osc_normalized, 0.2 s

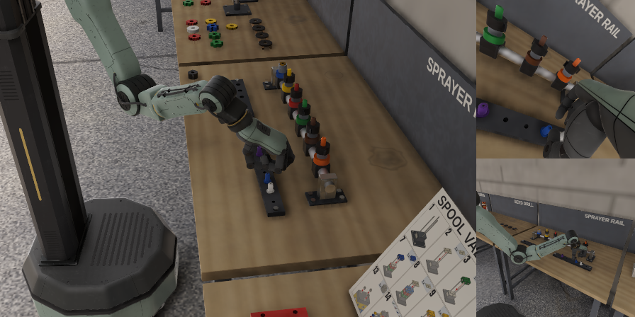R 604 -391 853, 0 1 -100, 99 -15 0, 10, tips 22 35 129, 23 78 130, 8 52 89, -13 48 80. Base. Camera 501 -1509 1685, 2 82 -58, 100 -3 -1

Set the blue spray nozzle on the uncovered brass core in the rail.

[0.001, -0.005, -0.024, 0.000, 0.000, 0.000, 0.82, 0.000, 0.000, 0.000, 0.000, 0.000, 0.000, 0.000, 0.000, 0.000, 0.000, 0.000, 0.000, 0.000, 0.000, 0.000]
